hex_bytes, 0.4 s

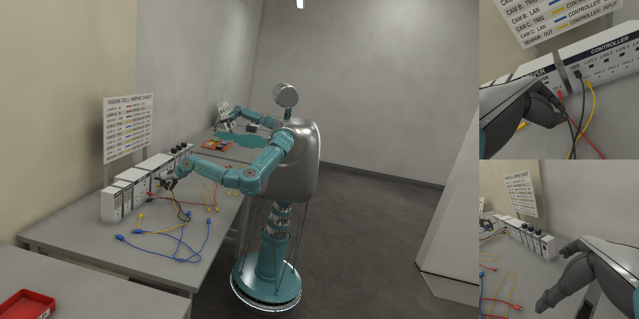R -52 462 2025, 9 74 -66, -99 0 -13, 96, tips 15 -12 123, 21 106 124, 4 106 125. L -257 606 1259, -2 94 34, 100 3 -1, 0, tips 15 -38 124, 16 -56 125, 6 -43 74. Base. Camera 694, 5 31 95, 99 -14 0

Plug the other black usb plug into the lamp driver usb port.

8008008008008008000008008008008008008008008008007DD84C8C470F7A9A05FFF800800800800800800800800800800800800
